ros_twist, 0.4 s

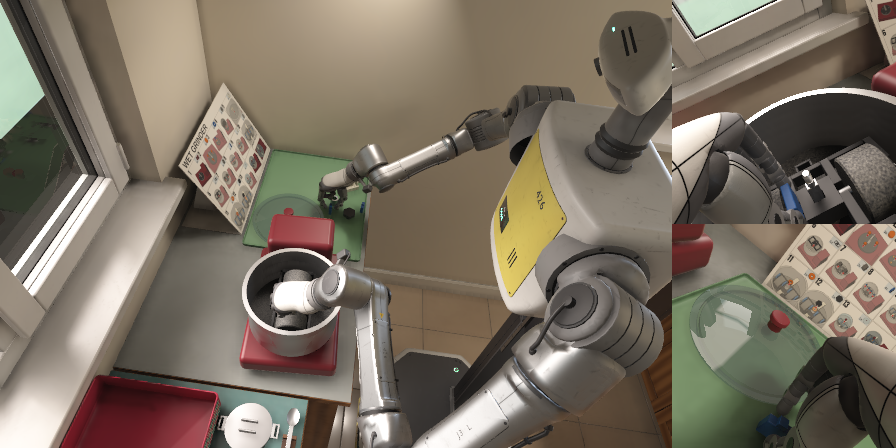R 483 -444 36, 0 0 -100, 100 4 0, 11, tips 15 31 134, 17 70 135, 7 47 80, -11 43 71. L 524 34 191, 1 -21 -98, -100 -5 0, 11, tips 15 -31 134, 16 -69 135, 7 -48 68, -11 -47 60. Base. Camera 433 550 1101, 2 -65 -76, -99 -12 8

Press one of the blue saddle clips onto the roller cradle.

right_twist: {linear: {x: -0.001, y: 0.000, z: -0.009}, angular: {x: 0.00, y: 0.00, z: 0.00}}
right_gripper: {position: 0.004}
right_thumb: {thumb_x: 0.000, thumb_y: 0.007, thumb_z: -0.001}
right_index: {index_x: -0.001, index_y: -0.006, index_z: -0.001}
right_middle: {middle_x: 0.000, middle_y: 0.000, middle_z: 0.000}
right_ring: {ring_x: 0.000, ring_y: 0.000, ring_z: 0.000}
left_twist: {linear: {x: 0.000, y: 0.000, z: 0.000}, angular: {x: 0.00, y: 0.00, z: 0.00}}
left_gripper: {position: 0.000}
left_thumb: {thumb_x: 0.000, thumb_y: 0.000, thumb_z: 0.000}
left_index: {index_x: 0.000, index_y: 0.000, index_z: 0.000}
left_middle: {middle_x: 0.000, middle_y: 0.000, middle_z: 0.000}
left_ring: {ring_x: 0.000, ring_y: 0.000, ring_z: 0.000}
cmd_vel: {linear: {x: 0.000, y: 0.000}, angular: {z: 0.000}}
